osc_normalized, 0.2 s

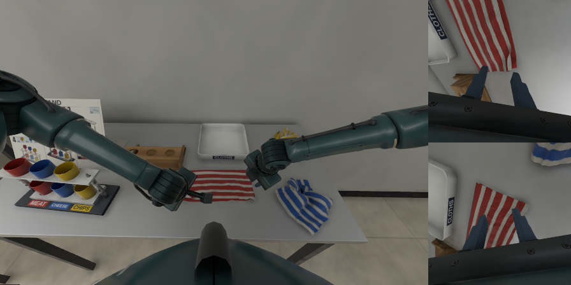R 446 -141 95, 33 4 -94, -80 -52 -30, 43. L 399 95 95, 48 -3 -88, -75 51 -42, 41. Base. Head 0 43. Camera 112 0 579, 73 0 -68, 0 -100 0

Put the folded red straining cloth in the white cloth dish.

[0.072, 0.028, 0.027, -0.047, 0.087, 0.137, 0.22, 0.013, -0.056, 0.029, 0.076, 0.047, -0.134, 0.17, 0.000, 0.000, 0.000, 0.000, 0.000]
